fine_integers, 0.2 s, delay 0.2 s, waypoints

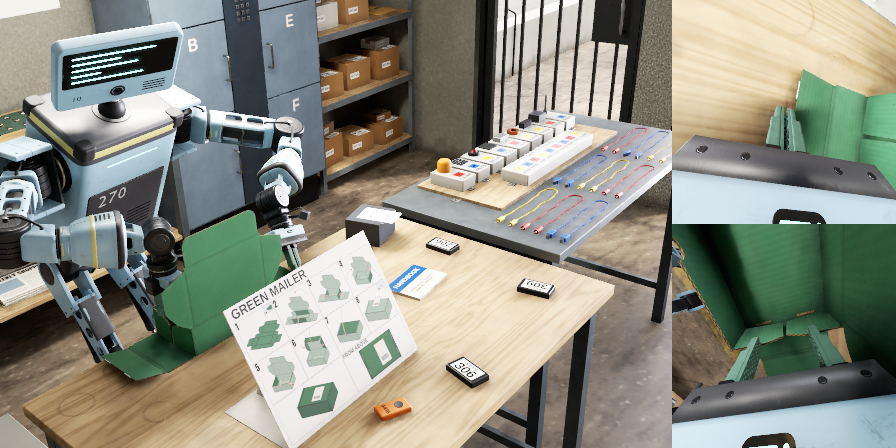R 511 -234 82, 0 -1 -100, 99 -13 0, 66. L 561 170 19, 54 -24 -80, -11 -97 22, 3. Base. Camera 1739 -1176 1021, -55 71 -44, 81 59 -5
51133,-23392,8222,23624,20664,-107,6557,56057,16976,1948,27725,-642,8427,283,0,0,0

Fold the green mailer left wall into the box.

51087,-23394,6708,23696,20712,-182,6579,56374,16670,1951,26907,-199,7977,3084,-19,39,2
